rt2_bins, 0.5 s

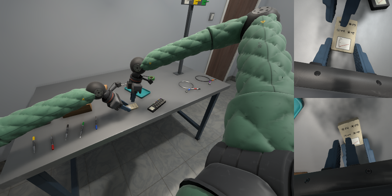R 641 -315 52, 7 21 -97, -96 27 -1, 12. L 629 -270 18, -12 -66 -74, -98 18 0, 44. Camera 133 -56 462, 66 -48 -58, -59 -81 0

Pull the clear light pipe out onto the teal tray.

0 125 133 124 132 128 120 220 128 128 127 128 128 128 174
